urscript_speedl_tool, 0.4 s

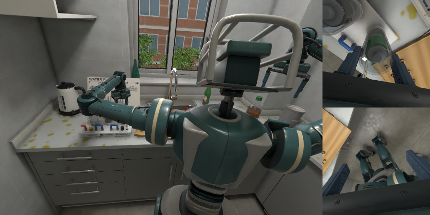R 522 227 602, 0 100 1, 74 0 -67, 110. L -227 518 879, 0 100 1, 77 -1 63, 57. Base. Camera 686, 3 50 87, 100 -7 0

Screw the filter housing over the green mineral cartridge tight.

speedl(in_tool([0.000, 0.000, 0.000, 0.00, 0.00, 0.00]), a=5) # right
rq_move(0) # right
speedl(in_tool([-0.001, 0.001, 0.001, 0.02, 0.01, 1.92]), a=5) # left
rq_move(147) # left
set_base([0.000, 0.000, 0.000])
